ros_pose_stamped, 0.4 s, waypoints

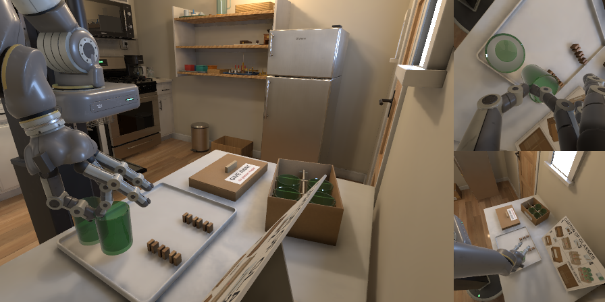R 338 -255 125, 23 13 -96, 84 48 26, 0, tips 0 -12 175, 30 108 170, 0 8 177, -30 107 170. Base. Camera 729 -565 421, -30 88 -36, 94 33 1
pose: {position: {x: 0.3383, y: -0.2547, z: 0.1245}, orientation: {x: 0.497, y: 0.857, z: 0.115, w: 0.067}}
gripper: {position: 0.0000}
thumb: {thumb_x: 0.0000, thumb_y: -0.0116, thumb_z: 0.1750}
index: {index_x: 0.0303, index_y: 0.1076, index_z: 0.1701}
middle: {middle_x: 0.0000, middle_y: 0.0084, middle_z: 0.1772}
ring: {ring_x: -0.0303, ring_y: 0.1068, ring_z: 0.1699}
base: {forward: 0.0000, left: 0.0000, turn_left: 0.000}

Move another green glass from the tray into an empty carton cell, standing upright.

pose: {position: {x: 0.3411, y: -0.2522, z: 0.2028}, orientation: {x: 0.495, y: 0.858, z: 0.117, w: 0.067}}
thumb: {thumb_x: 0.0000, thumb_y: 0.0076, thumb_z: 0.1656}
index: {index_x: 0.0303, index_y: 0.1003, index_z: 0.1738}
middle: {middle_x: 0.0000, middle_y: -0.0195, middle_z: 0.1616}
ring: {ring_x: -0.0303, ring_y: 0.0977, ring_z: 0.1757}
base: {forward: 0.0001, left: 0.0000, turn_left: 0.000}
